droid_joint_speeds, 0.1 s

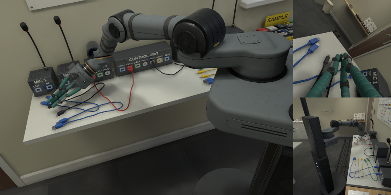R joints -19 38 89 53 -73 -66 150, 812 113 815, 57 69 -45, 28 36 89, 16. Torso joints 764. Base. Camera 85 592 1389, 38 -68 -63, -91 -40 -11

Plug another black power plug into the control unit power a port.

[-0.91, 1.26, -0.63, 1.27, 0.70, 0.13, -0.85, 0.95, 0.004, 0.000, 0.000, 0.00]
